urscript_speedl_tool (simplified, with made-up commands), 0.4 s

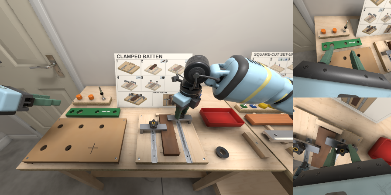R 152 334 286, 0 100 1, 80 -1 60, 39. L -346 234 262, 26 70 66, 93 0 -37, 52. Base. Head 0 40. Camera 421, 0 64 77, 100 0 0

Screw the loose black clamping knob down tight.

right: speedl(in_tool([0.001, -0.001, 0.001, 0.00, 0.00, 2.02]), a=5)
right: rq_move(188)
left: speedl(in_tool([0.000, 0.000, 0.000, 0.00, 0.00, 0.00]), a=5)
left: rq_move(134)
set_base([0.000, 0.000, 0.000])
set_head([0.00, 0.00])
